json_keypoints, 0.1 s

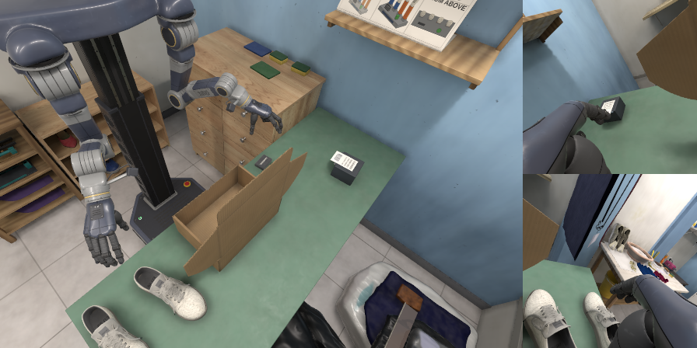R 454 -341 1035, 31 -5 -95, 77 -57 28, 96, tips 15 -12 123, 21 106 124, 4 106 125, -13 107 122, -28 104 102. L 435 305 1025, 30 6 -95, -78 -56 -28, 96, tips 15 12 123, 23 -106 124, 6 -106 125, -10 -40 66, -21 -39 60. Base. Camera 893 -340 1769, -35 50 -79, 75 66 8
{"right": {"points": [417.8, -335.1, 1148.6, 409.5, -308.3, 1018.3, 499.4, -374.2, 1050.7], "thumb": [15.0, -12.0, 123.1], "index": [21.1, 105.6, 124.3], "middle": [3.9, 106.3, 125.3], "ring": [-12.5, 106.6, 121.6], "little": [-28.1, 104.3, 102.3]}, "left": {"points": [399.0, 298.1, 1139.0, 390.1, 272.0, 1008.5, 480.4, 337.3, 1040.9], "thumb": [15.1, 12.3, 123.0], "index": [23.3, -105.5, 124.3], "middle": [6.0, -106.1, 125.3], "ring": [-9.7, -40.2, 66.1], "little": [-21.0, -38.9, 59.7]}, "base": [0.0, 0.0, 0.000]}

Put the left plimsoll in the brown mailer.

{"right": {"points": [424.8, -337.2, 1137.8, 420.6, -307.6, 1009.6, 500.7, -374.8, 1037.1], "thumb": [15.0, -2.8, 125.1], "index": [21.1, 101.2, 125.7], "middle": [3.9, 103.8, 125.3], "ring": [-12.6, 103.7, 121.6], "little": [-28.1, 102.4, 103.2]}, "left": {"points": [401.9, 296.5, 1127.3, 386.4, 274.9, 996.7, 480.5, 335.5, 1027.0], "thumb": [15.0, 11.9, 123.1], "index": [22.6, -105.6, 124.3], "middle": [5.5, -106.2, 125.3], "ring": [-9.8, -40.5, 66.1], "little": [-20.8, -38.9, 59.5]}, "base": [0.0, 0.1, 0.000]}
